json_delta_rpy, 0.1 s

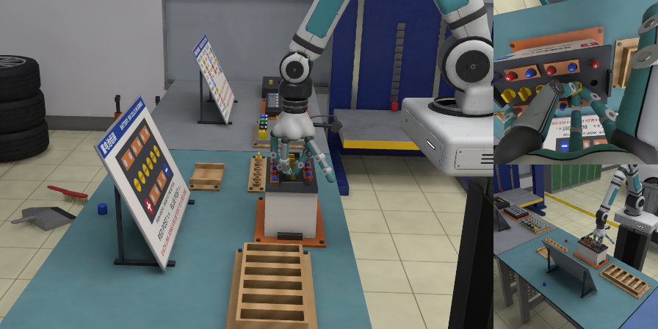R 420 -79 160, 0 0 -100, 92 39 0, 4, tips 0 -6 146, 113 -37 129, 7 10 146, -6 11 146, -113 -37 129. Base. Camera 587 1311 684, -4 -94 -34, -100 4 1

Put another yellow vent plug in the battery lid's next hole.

{"arm": {"position": {"x": 0.7, "y": 0.2, "z": 0.8}, "rotation": {"roll": 0.0, "pitch": 0.0, "yaw": -11.1}, "grip": 0.00}}
